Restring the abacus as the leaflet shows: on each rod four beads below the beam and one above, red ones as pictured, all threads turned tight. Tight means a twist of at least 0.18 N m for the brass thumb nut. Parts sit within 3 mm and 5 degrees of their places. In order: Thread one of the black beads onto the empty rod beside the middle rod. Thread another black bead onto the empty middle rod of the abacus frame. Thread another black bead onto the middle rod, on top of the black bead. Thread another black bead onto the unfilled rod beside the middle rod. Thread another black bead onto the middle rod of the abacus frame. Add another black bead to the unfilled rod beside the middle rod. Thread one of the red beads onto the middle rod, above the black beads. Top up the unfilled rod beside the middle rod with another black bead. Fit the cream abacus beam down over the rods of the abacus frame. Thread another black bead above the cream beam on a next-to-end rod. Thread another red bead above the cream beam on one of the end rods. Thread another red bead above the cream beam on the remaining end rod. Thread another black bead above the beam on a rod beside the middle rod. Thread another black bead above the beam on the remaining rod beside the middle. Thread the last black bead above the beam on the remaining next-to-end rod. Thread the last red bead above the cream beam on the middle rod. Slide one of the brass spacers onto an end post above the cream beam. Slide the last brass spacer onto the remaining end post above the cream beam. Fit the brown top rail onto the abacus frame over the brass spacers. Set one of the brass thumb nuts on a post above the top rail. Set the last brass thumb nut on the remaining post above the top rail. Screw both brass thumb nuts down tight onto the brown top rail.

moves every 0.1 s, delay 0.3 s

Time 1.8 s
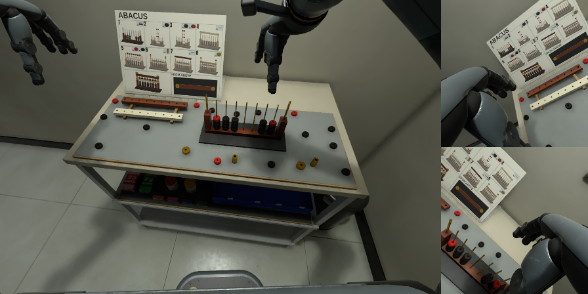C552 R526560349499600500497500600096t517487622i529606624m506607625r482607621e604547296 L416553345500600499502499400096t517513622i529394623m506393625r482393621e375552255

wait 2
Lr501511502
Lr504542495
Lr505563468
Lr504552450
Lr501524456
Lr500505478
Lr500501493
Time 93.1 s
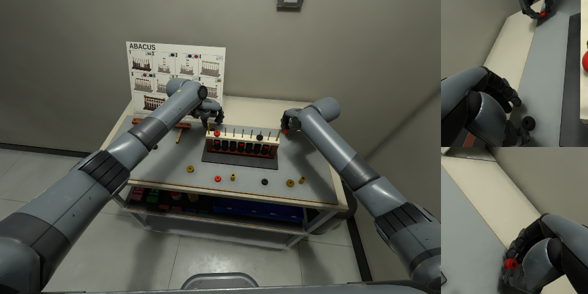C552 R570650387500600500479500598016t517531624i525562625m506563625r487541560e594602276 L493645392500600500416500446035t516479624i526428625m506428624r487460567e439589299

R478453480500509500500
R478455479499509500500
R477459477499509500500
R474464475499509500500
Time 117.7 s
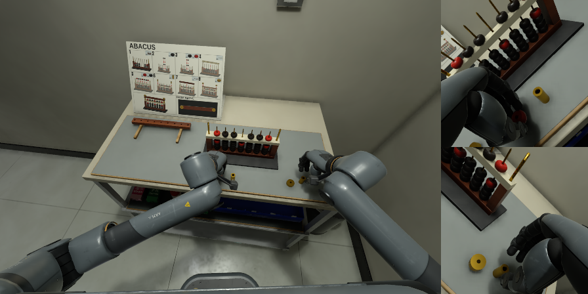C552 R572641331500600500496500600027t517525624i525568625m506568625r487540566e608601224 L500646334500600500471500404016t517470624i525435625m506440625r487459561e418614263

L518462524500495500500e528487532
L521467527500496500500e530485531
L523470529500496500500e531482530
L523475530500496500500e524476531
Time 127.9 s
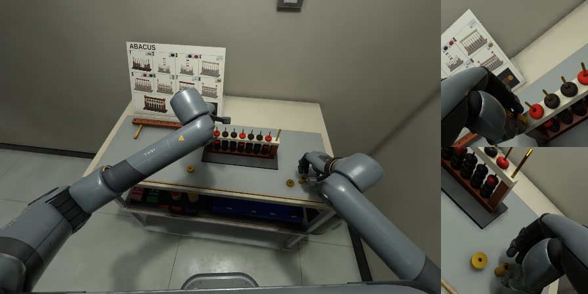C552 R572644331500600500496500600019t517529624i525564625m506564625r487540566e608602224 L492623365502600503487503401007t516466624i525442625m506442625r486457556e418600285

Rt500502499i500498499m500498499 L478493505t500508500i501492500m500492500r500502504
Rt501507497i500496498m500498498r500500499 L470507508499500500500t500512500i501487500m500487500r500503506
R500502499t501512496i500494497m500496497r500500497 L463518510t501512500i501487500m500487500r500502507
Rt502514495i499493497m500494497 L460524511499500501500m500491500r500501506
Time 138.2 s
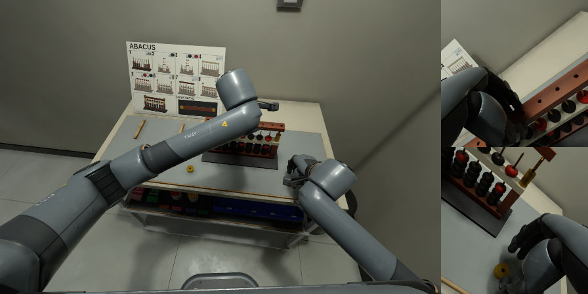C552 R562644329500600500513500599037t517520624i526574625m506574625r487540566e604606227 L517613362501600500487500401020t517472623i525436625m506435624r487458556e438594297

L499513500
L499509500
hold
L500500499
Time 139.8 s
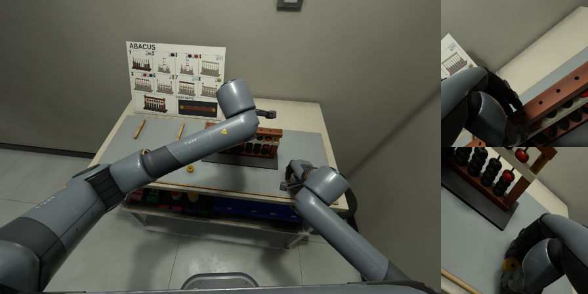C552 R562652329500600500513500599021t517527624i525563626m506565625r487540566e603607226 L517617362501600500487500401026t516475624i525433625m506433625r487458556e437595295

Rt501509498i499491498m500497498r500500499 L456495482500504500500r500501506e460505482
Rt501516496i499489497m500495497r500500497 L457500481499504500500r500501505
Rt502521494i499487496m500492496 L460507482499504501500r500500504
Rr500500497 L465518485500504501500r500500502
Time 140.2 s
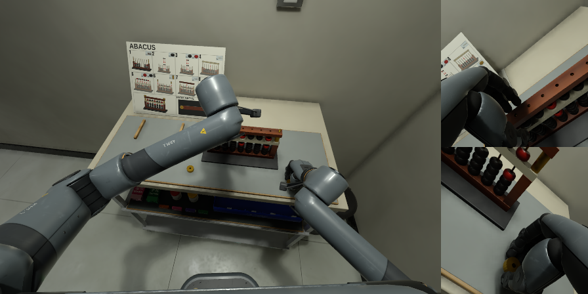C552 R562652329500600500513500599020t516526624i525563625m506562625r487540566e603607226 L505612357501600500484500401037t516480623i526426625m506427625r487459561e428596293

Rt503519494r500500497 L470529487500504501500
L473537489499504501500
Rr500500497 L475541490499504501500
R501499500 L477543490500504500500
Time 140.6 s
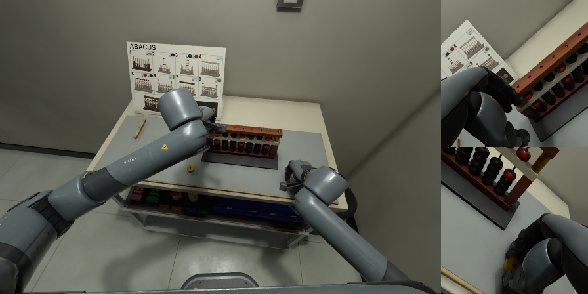C552 R562653329499600500513500599017t516528623i525561625m506561624r487541563e603607226 L489617350501600501478501403037t516480623i526426625m506427625r487460566e412599282

R500490501r500501497 L479541491500503500500
R498476505 L483534493500502500500e487499479
R495463511 L489524495500502500500
R493456517r500501498 L494515497
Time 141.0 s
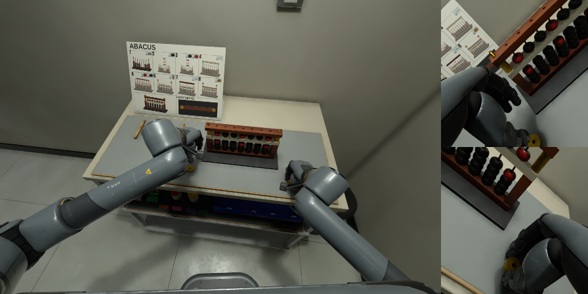C552 R562652329499600500513500599017t516528623i525562625m506561624r487541560e603607226 L478635345500600500472500404037t516480623i526426625m506427625r487460566e402601267

R491453520 L498507499
R491453520
R491452521
R491456521
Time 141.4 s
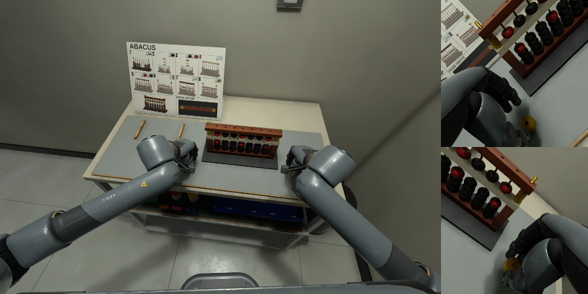C552 R560636334500600500513500599017t516528623i525562625m506561624r487542557e604607234 L474644343500600500470500405037t516480623i526426625m506427625r487460566e398602261

R489459524
R488469528
R486479533
R487491529
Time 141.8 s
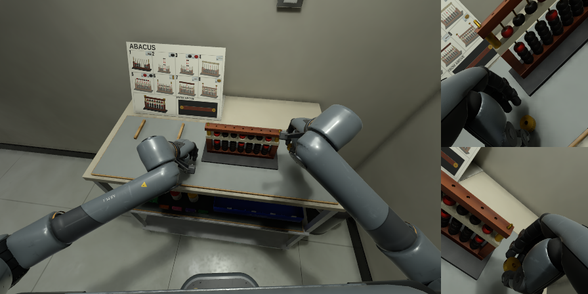C552 R555617344500600500513500599017t516528623i525562625m506561624r486542556e602607252 L474644343500600500470500405037t516480623i526426625m506427625r487460566e398602261

R491499520
R496504510
R499502503501501500500
hold
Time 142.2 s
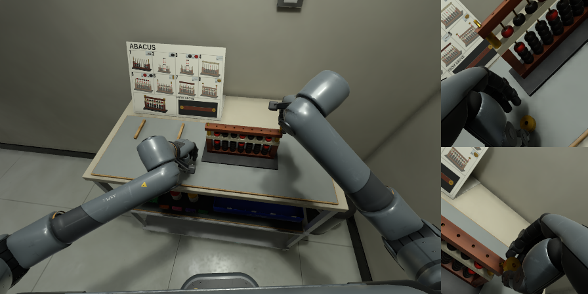C552 R550609356500600499512501599017t516528623i525562625m506561624r486542556e597604269 L474644343500600500470500405037t516480623i526426625m506427625r487460566e398602260

hold
hold
R500505501
R501509501500500501500e504500497
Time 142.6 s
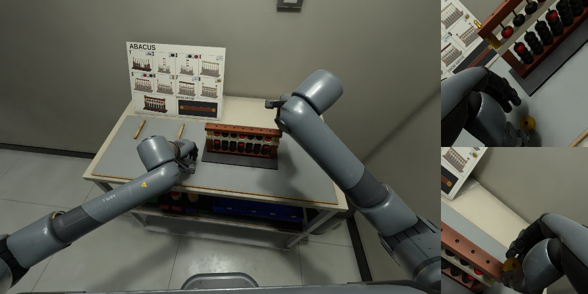C552 R549610358500600500513500599017t516528623i525562625m506561624r486542556e595604271 L474644343500600500470500405037t516480623i526426625m506427625r487460566e398602261

R501508500e504500497
R501505500e501500498
R500503500
R499504500
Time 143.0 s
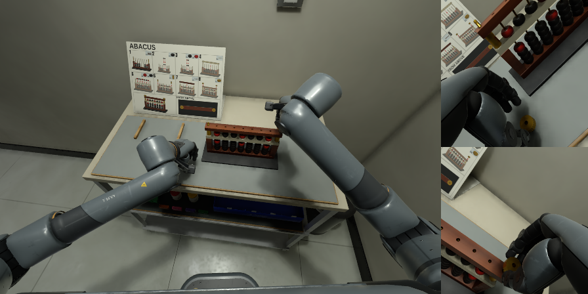C552 R549612358499600500513500599017t516528623i525562625m506561624r486542556e596604270 L474644343500600500470500405037t516480623i526426625m506427625r487460566e398601261

R500504500
R500504500 L500500500
R500504500
R500504500
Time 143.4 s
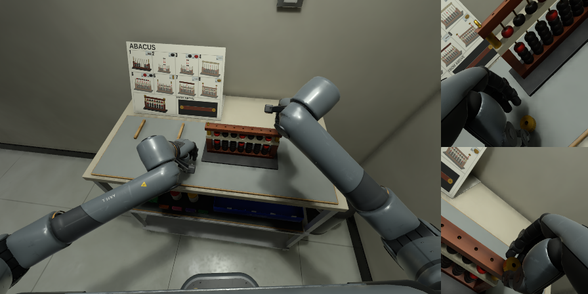C552 R549614358499600500513500599017t516528623i525562625m506561624r486542556e597605269 L474644343500600500470500405037t516480623i526426625m506427625r487460566e398602261

hold
hold
L500508501t501497500i500504500m500503500
L501515500t501495500i499506500m500505500
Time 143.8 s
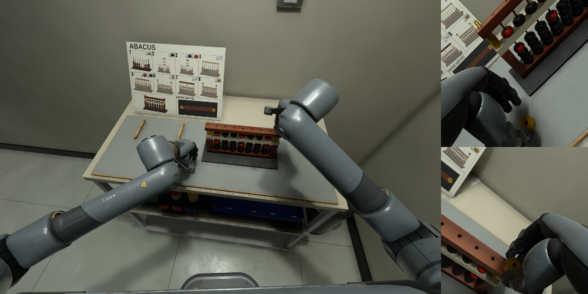C552 R549615359499600500513500599017t516528623i525561625m506561624r486542556e597605269 L474644343500600500470500405037t516480623i526426625m506427625r487460566e398602261

L501518500i499506500m500505500
L500518500t500496500i499507500m500505500
L500514500t500496500i499507500m500505500
L500509500t500496500i499507500m500505500
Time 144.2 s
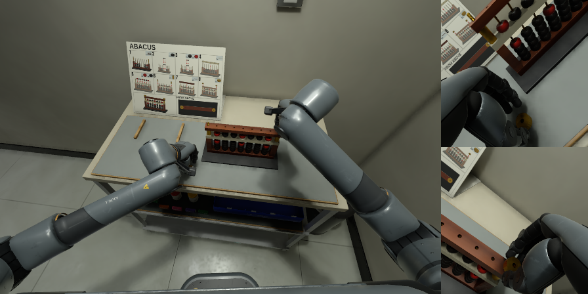C552 R549615359499600500513500599017t516528623i525561625m506561624r486542556e597605269 L474648343500600500470500405030t517477624i526431625m506430625r487460566e399602260

Lt500496500i500501499m500505500
Lt500495500m500505500
Lt500497500m500500499
Lt501493498i499506499m500503498r500500499
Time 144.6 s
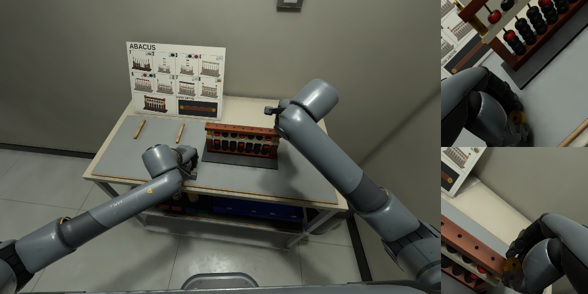C552 R549615359499600500513500599017t516528623i525561625m506561624r486542556e597605269 L474652343500600501470501405021t517474624i525437626m506436625r487460566e400604259

Lt501487496i499509498m500506497r500500497
Rt503519495i499487496m500494498r500501500 Lt502481494i499511497m500509496
Lm500508497r500500497
Li499508498r500500497
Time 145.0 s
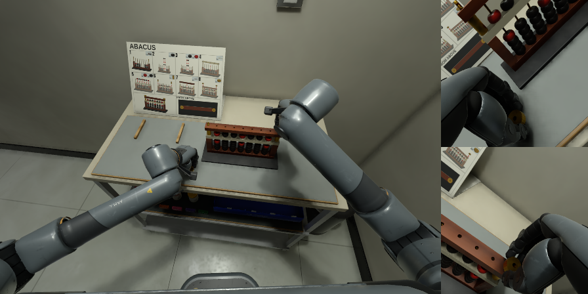C552 R549615359499600500513500599017t516528623i525561625m506561624r486542556e597605269 L474652343500600500470500405019t517473624i525438624m506437624r487460566e400604259

Lr500500497
L499502501r500500497
L500494502r500500497
L501484503500499500500
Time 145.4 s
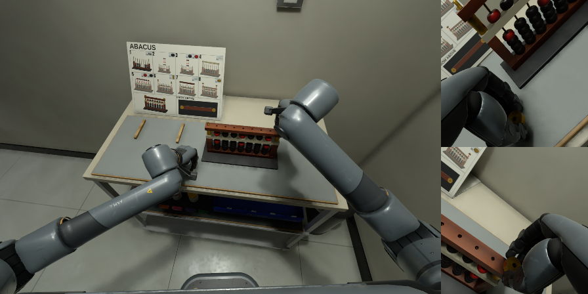C552 R549615359499600500513500599017t516528623i525562625m506561624r486543556e597605269 L474653343500600500470500405017t517472623i525440624m506438624r487460562e400604259

L505470507500498500500t502485496i499507498m500507498r500499498
L508460511500497500500t501488497i500506498m500505498
L511455515500496500500t501487497i499507498m500506498r500499499e508492526
L512454515500495500500t501488497r500499499e510491529
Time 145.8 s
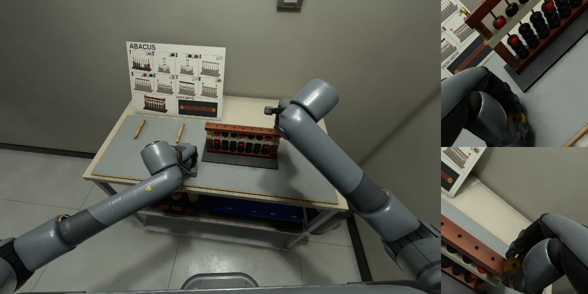C552 R549615358499600500513500599017t516528623i525561625m506561624r486543556e597605269 L475648344500600500471500404016t517471623i525440625m506438624r487460559e400604260

L513452516500495500500r500499499
L513453516500496500500r500499499
L514457518500496500500
L515462521500495500500
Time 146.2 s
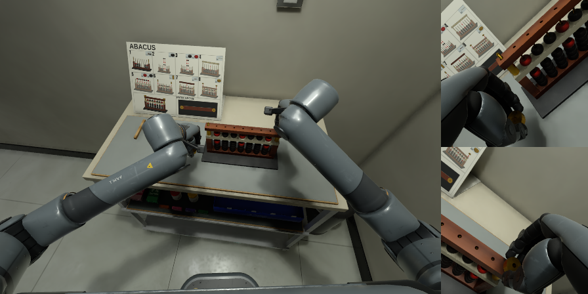C552 R549615359499600500513500599017t516528623i525561625m506561624r486543556e597605269 L479629350500600500477500403017t517472623i525440625m506438624r487458557e403601270

L519472524500495500500t502488497m500505498
L520484526500496500500
L516496520
L509503512500499500500t501487497m500506498
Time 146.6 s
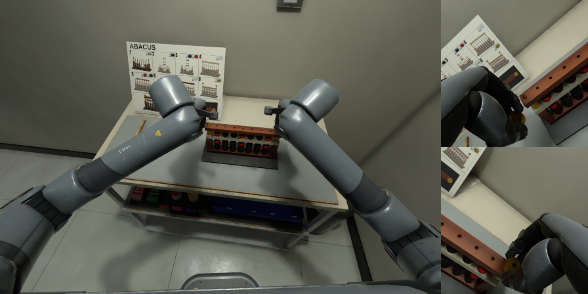C552 R549615359499600500513500599017t516528623i525561625m506561624r486543556e597605269 L485611358500600500484500401017t517472623i525440625m506438624r486458557e411596283

L504504506t501488497m500505498
hold
hold
hold
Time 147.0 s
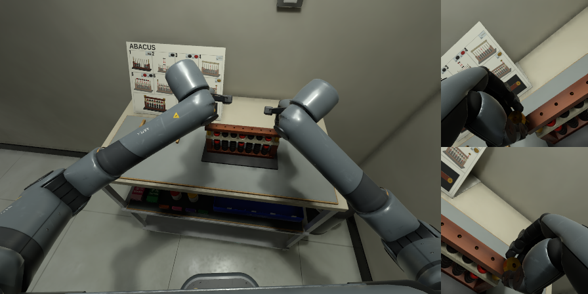C552 R549615358499600500513500599017t516528623i525561625m506561624r486543556e596605269 L491609365500600499487499401017t517472623i525440625m506438624r486458557e419593291

hold
hold
L499501501
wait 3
L501503501
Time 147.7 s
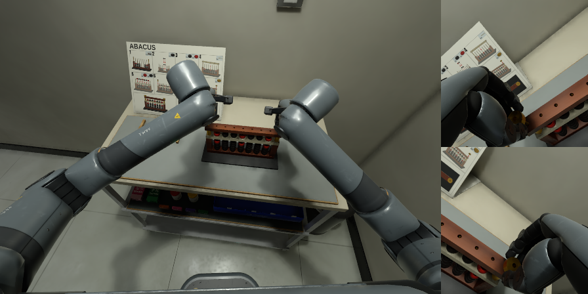C552 R549615359499600500513500599017t516528623i525561625m506561624r486543556e597605269 L491610366500600500487500401017t517472623i525440625m506438624r486458557e419593291

L503506501
L502507501
L501505501
L500504501
L500504500
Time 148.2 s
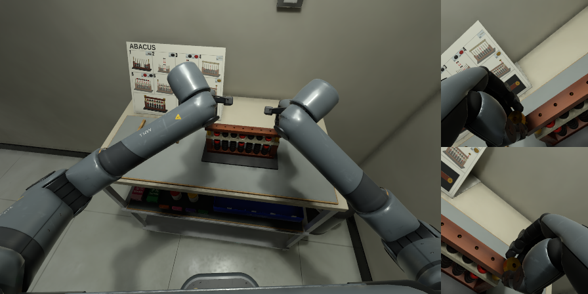C552 R549615359499600500513500599017t516528623i525561625m506561624r486543556e597605269 L492611366500600500487500401017t517472623i525440625m506438624r486458557e419594291

L500504500
L500504501
L500505501
L500504500
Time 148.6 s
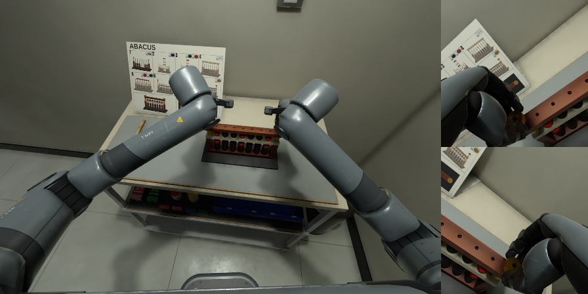C552 R549615359499600500513500599017t516528623i525561625m506561624r486543556e597605269 L492613366500600500487500401017t517472623i525440625m506437624r486458557e419595291

L500502500
hold
hold
R500503500499498500500t502510498i499493498m500497499 Lt501494499i500504499m500503499
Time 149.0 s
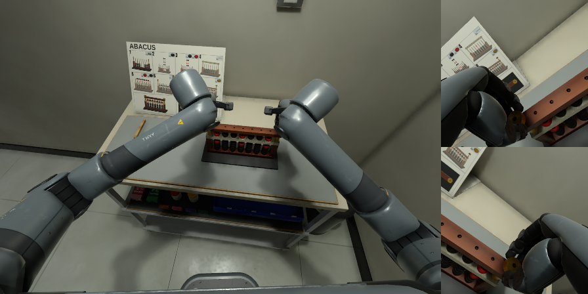C552 R549615359499600500513500599017t516528623i525561625m506561624r486543556e597605269 L492615366500600500487500401017t517472623i525440625m506437624r486458557e419595290

R500501500499497500500t499500500i500499500m500499500 L500500500500499500500t501500500i500501500m500501500
R499499499500493499500t500499500i500501500m500501500 L500498500500498500500t500501500i500499500m500499500
R499497499500488499500t500499500i500502500m500502500 L500497500500497500500t500501500i500498500m500498500
R499496499500485499500t500499500i500502500m500503500 L500497499500496500500t500502500i500497500m500497500
R499496499500481500500t500498500i500502500m500503500 L499498499500495500500t500502500i500497500m500497500
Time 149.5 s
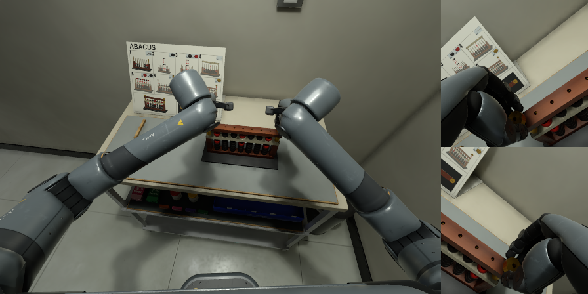C552 R549615358499600500510500600019t516526624i525562626m506561625r486543556e597605269 L492615366500600500488500401019t517473624i525439625m506437625r486458557e419595290

R500498499500472500500t500493499i501510499m500509499r500498504 L499499500500494500500t500507500i501490500m500493500r500501504
R500499499500463500500t500495500i501509499m500508500r500497506 L500500500500491500500t500504500r500502506
R501499499500458500500t501498500i501506499m500505500r500497507 L500500500500490501500r500502507
R502500500500458500500r500499506 L500500500500490501500r500501505e505498504
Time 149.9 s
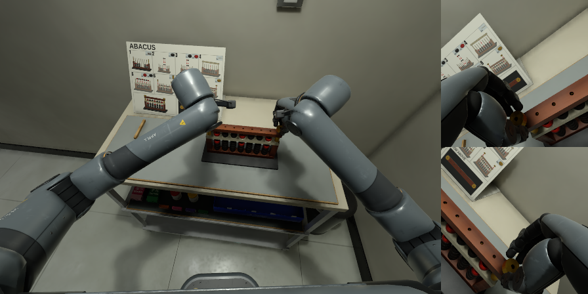C552 R549614358500600500483500599024t516525624i525565626m506565625r486543556e600602268 L492614366500600500494500400024t517475624i525436625m506434625r486458557e420595290

R501499500500459500500r500500504 L500499500500490500500r500500504
R501499500500459500500 L499499500500490500500
R501499500500458500500r500500501e495488523 L499500500500490500500r500500502
R501499501499458500500r500500501 L500500500500490500500
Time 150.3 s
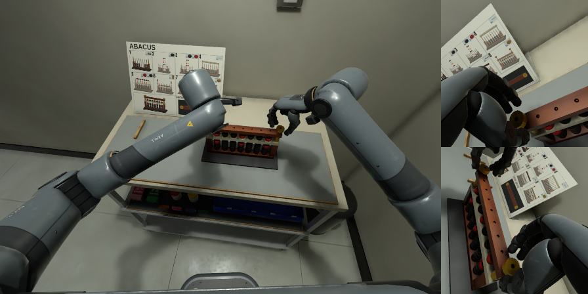C552 R549614358501600500430501571035t517521624i526572625m506572624r487540565e606596268 L491614366500600500509500400035t517479624i526428625m506428625r487460564e423595291

R501500501499458500500 L500500500500490500500
R501500500499458500500 L499500500500490500500
R500500500499458500500 L500501500500490500500
R500500500500459500500e487478530 L500500500500491500500
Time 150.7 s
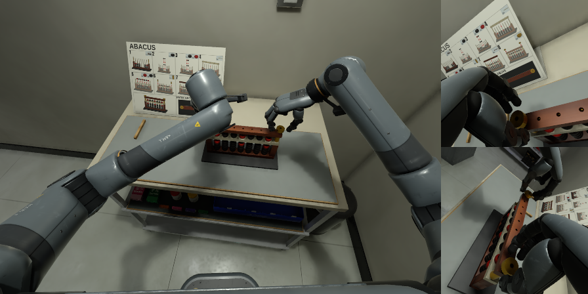C552 R549614358500600500403500524034t517521624i526572625m506572624r487540566e605591277 L492614366500600500522500402035t517479624i526427625m506428625r487460567e426596292

R500502500500468499500e493475523 L500501499500493500500
R501502501500479499500e496480515 L500502499500495500500
R501501500500489500500 L500502499
hold
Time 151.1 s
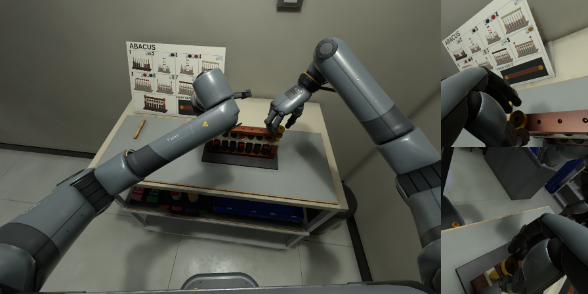C552 R550614358499600500410500456034t517521624i526572625m506572624r487540567e600583290 L491614366500600500537500407035t517479624i526427625m506428625r487460567e430596293

L500500500
hold
Rt500503500i500498500m500497500 Lt500497500i500505500m500503500
Rt500505500i500495500m500495500e503496500 Lt500494500i499507500m500506500
R500500499500501500500t500505500
Rt500504500i500495500m500495500e505493499 L500499500500501500500t500495500i499507500m500506500
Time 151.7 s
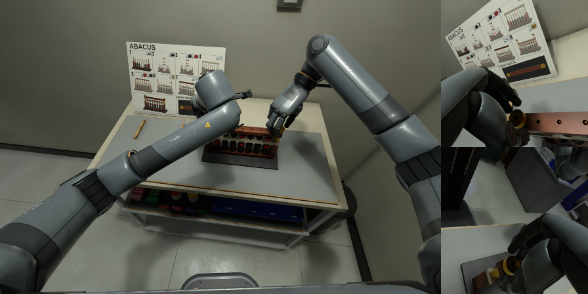C552 R550615358500600500418500443034t517521624i526572625m506572624r487540567e598578294 L491614366500600500540500408035t517479624i526427625m506428625r487460567e431596293

R501500499500502500500t500504500i500495500m500495500 L500499500500502500500t500496500i499507500m500506500
Rt500504500i500495500m500495500 L500500500t500498500i499507500m500506500
R500500500500502500500t500504500i500495500m500499500 L500500500500502500500t500501500i500502499m500503500
R500500500500504500500t500502499i500499499m500498499 L500500500500504500500t501493498i500506498m500503498r500500499
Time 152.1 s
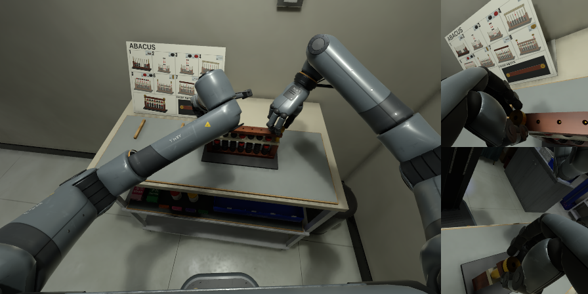C552 R550615358500600500417500444024t517526624i525567625m506567624r487540567e600576294 L492614366500600500540500408022t517474624i525435625m506434625r487460567e431596293

R500500500500506500500t500508498i500497499m500496498r500500498 L500501499500506500500t501486496i499508497m500505497r500500497
R500500500500511500500t501511497i500495499m500494498r500500497 L501500499500511500500t502481495i499510497m500506497
R500500500500518500500i500495499 L501500500500518500500t501483495r500500497
R499500499500528500500m500494498r500500497 L500500500500528500500r500500497
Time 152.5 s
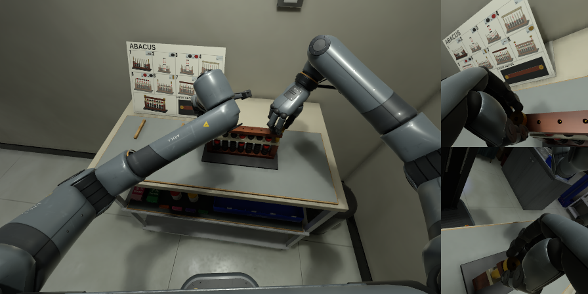C552 R550615357500600500415500448020t517528624i525564625m506565625r487540567e601576293 L492614366500600500536500407020t517474624i525438625m506438625r487460567e430596293

R499500500500537500500t501510497i500495498r500500497 L500500500500537500500r500500497e470493493
R499500500501541501500t501511497m500494498 L500500500500541500500r500500497
R499500500501541501500t501513496i500494498m500493497r500500497 L499500500500542500500
R499499500500542501500t502515496m500492497 L499500500499542500500r500499497
